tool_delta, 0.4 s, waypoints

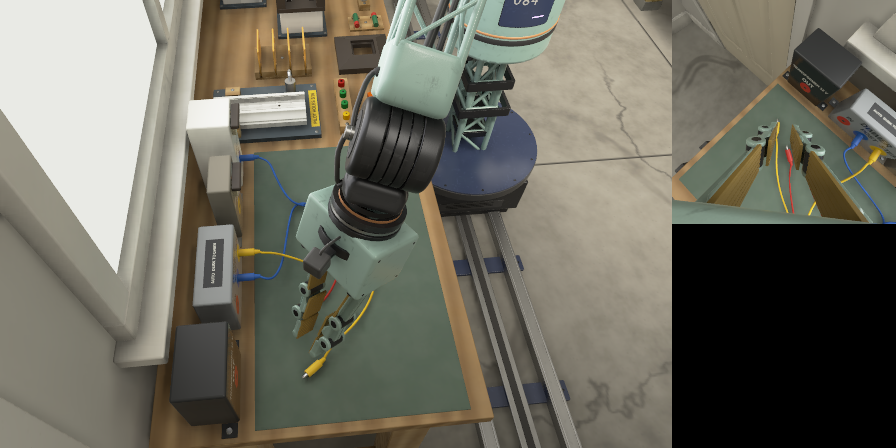R -33 707 307, -27 94 -21, -65 -2 76, 27. Base. Camera 1546, 0 82 58, 100 0 0

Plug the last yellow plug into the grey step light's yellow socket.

R502485509504501497500 B500500500
